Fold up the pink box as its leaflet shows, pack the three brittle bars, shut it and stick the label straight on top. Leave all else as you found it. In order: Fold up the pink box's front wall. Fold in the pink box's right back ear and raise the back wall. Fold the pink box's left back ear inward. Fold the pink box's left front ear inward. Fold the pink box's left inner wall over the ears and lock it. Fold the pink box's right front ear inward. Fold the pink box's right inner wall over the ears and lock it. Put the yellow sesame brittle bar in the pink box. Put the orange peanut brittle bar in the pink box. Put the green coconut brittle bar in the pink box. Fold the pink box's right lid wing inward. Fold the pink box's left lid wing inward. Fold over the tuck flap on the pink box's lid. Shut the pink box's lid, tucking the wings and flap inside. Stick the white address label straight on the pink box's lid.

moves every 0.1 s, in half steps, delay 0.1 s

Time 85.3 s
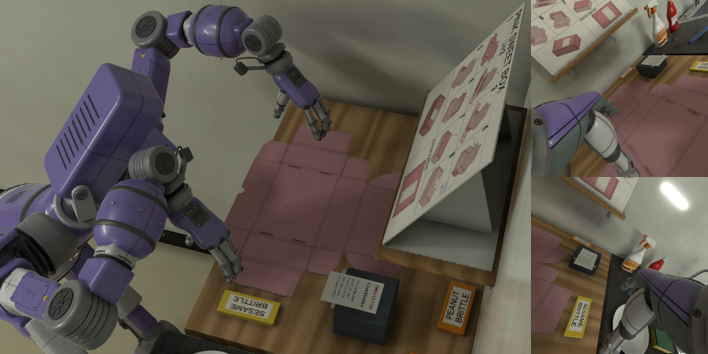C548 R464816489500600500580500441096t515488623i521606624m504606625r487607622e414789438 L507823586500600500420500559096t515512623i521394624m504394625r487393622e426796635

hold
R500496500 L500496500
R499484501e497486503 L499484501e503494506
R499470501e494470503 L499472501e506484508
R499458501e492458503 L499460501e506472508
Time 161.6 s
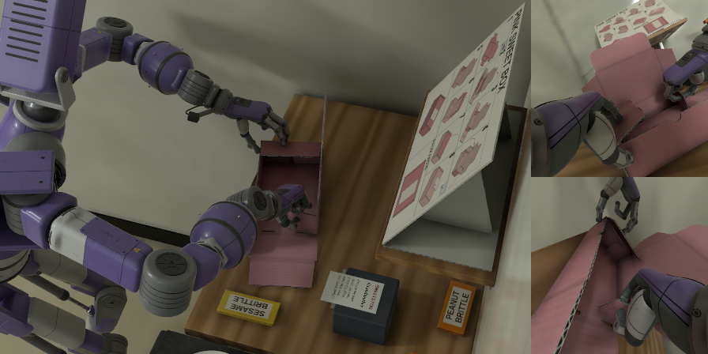C548 R507861548543590499538483591000t515537605i519550608m507546561r490543556e447800462 L490851598543586471413548512057t515490624i523417626m506417625r490460566e393819665

L514518488518526528500i501502500
L508524488517528526500m501500502
L505528486515530525500
L499532486514532524500t498497500i499500500m502499504
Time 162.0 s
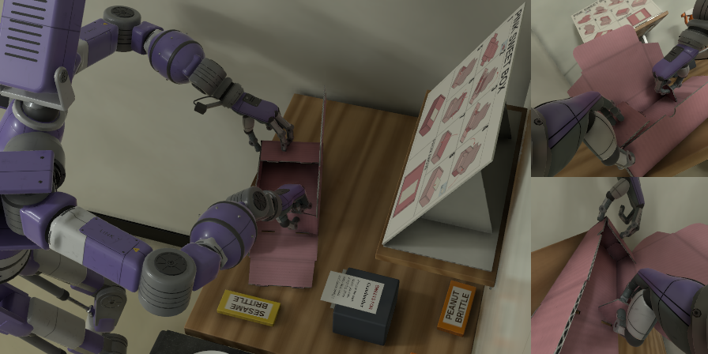C548 R507861548543590499538483591000t515537605i519550608m507546561r490543556e447800462 L491850597527593476411534530058t516491624i525419626m505418622r490460566e400812665

L490530496511536518500t498496500i499498500m502499504e524474495
L483520509508536512500
L485512519505536507500t500499500m500504501
L491510522504536504500t501501500m499507500
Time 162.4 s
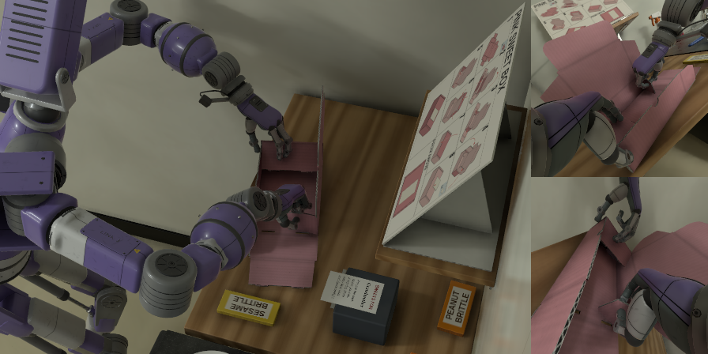C548 R507861548543590499538483591000t515537605i519550608m507546561r490543556e447800462 L488854596512597478420522555058t514488624i524418626m508411627r490460566e404806665

L502508524504536501500m498509499
L511508521504534498500m498510499
L519506512503530497500m498511498
L521506503501528496500m498511498
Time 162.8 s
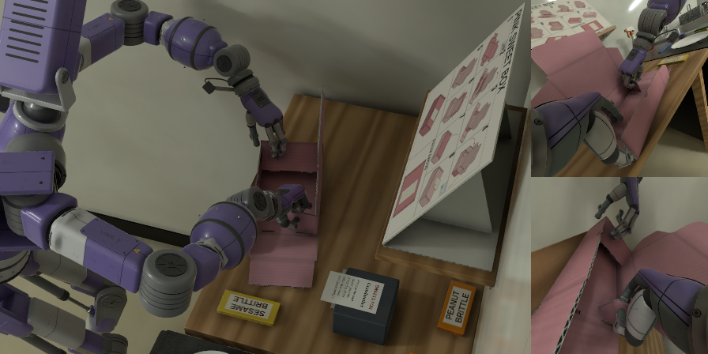C548 R507861548543590499538483591000t515537605i519550608m507546561r490543556e447800462 L488854600508597478434522572059t515489624i524418626m508412627r490460566e405807664

L527506498501528496500m497509498
L531506493500528494500m497507498
L529506492500524494500
L527506492500522494500m499502500
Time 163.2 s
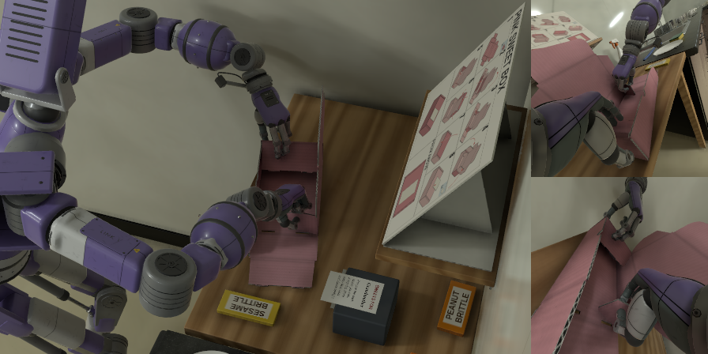C548 R507861548543590499538483591000t515537605i519550608m507546561r490543556e447800462 L493854599508597476454525585054t515489624i524418626m505422624r490460566e413811657

L518506495501516496500
L511506497500508497500m500499501
L506504500m500498501
Lm501497501
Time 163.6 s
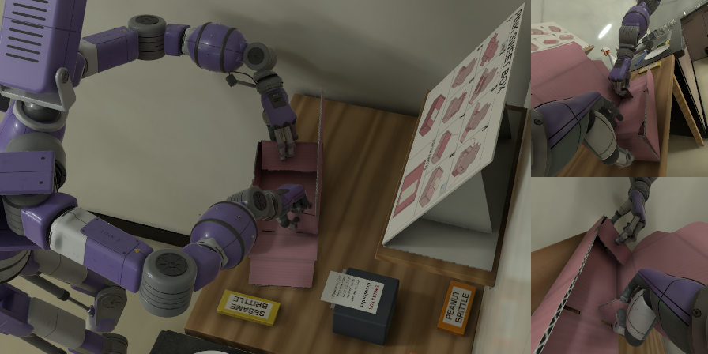C548 R507861548543590499538483591000t515537605i519550608m507546561r490543556e447800462 L496854598509596475463526589054t515489624i524418626m505422625r490460566e416812655

Lm501497500
Lm501497500
hold
hold
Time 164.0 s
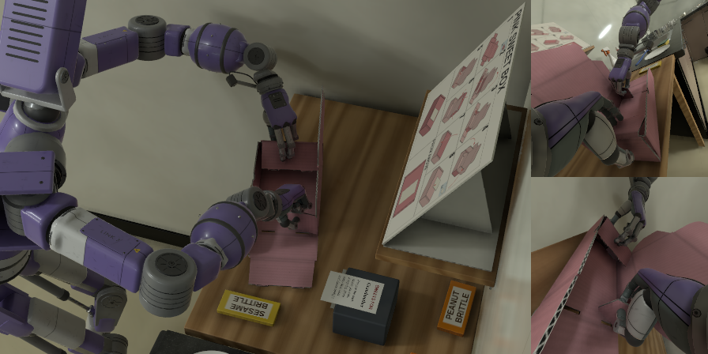C548 R507861548543590499538483591000t515537605i519550608m507546561r490543556e447800462 L496854598509596475463526589056t515489624i524418626m506418625r490460566e416812655

L504504501m500499500
L504506501
hold
L504504501
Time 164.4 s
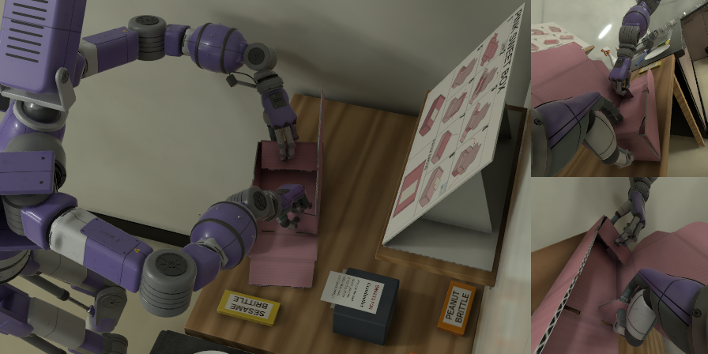C548 R507861548543590499538483591000t515537605i519550608m507546561r490543556e447800462 L496854598509596475463526589057t515489624i524418626m506416625r490460566e416812654

hold
Lm500501501
L506506500506504497500t500495500i500505500m500500501e504492498
L504510498510510490500
L506512497514514485500t500495500i500505500
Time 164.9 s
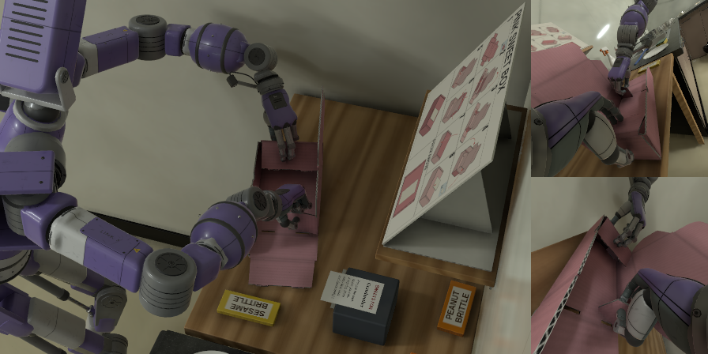C548 R507861548543590499538483591000t515537605i519550608m507546561r490543556e447800462 L496854598510597477465525590054t515487624i524420626m507415626r490460566e417811654

L504514498516514482500t500496500i500505500
R499528499 L507512498516514482500t500496500i500500499
R500522500 L506514500516516482500i500499500m500500499
R503514500 L507514501516516482500t500497500
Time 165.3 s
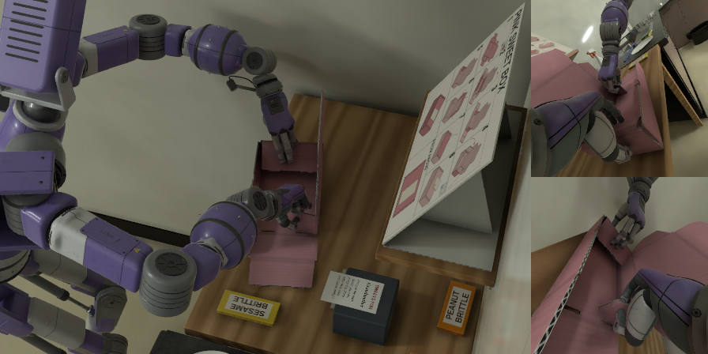C548 R507861548543590499538483591000t515537605i519550608m507546561r490543556e447800462 L497856598521597486478519596047t515482624i524423625m506416626r490460566e417811654

R503506500 L507514501516516482500t499497500
R503504500 L509512503516516482500t499496500
L507512504516516482500
R503504500 L506510505516514482500t500497500
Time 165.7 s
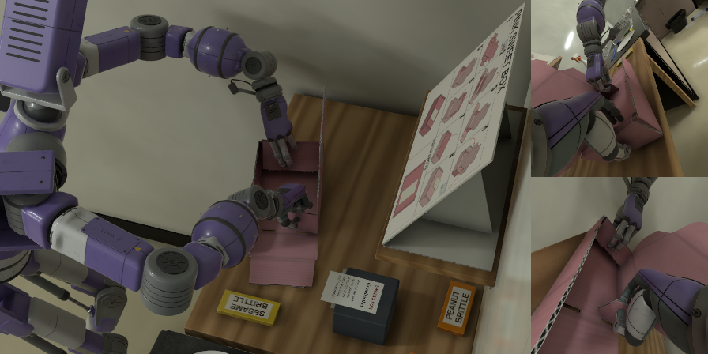C548 R507861548542591499538484591000t515537605i519550609m507546561r490543556e447799462 L499859598534594495493508599044t515478624i524421625m506416625r490460566e417811654

L506512505516514482500t500497500
L506510505512512487500t500497500
L505508507505506494500t500497500
L503504506t500497500e501494501
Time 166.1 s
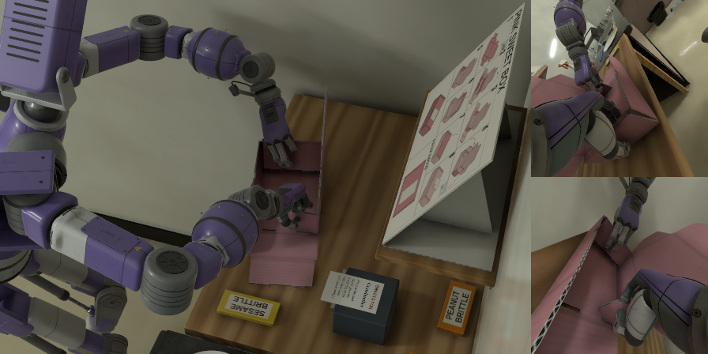C548 R507860548542591499538484591000t515537605i519550609m507546561r490543556e447799462 L500860599542591499502500600041t515474624i524421625m506416625r490460566e417811654

L502502507t500497500i500501500
Lt500497500
Lt500497500i500501500
Lt500497500i500501500
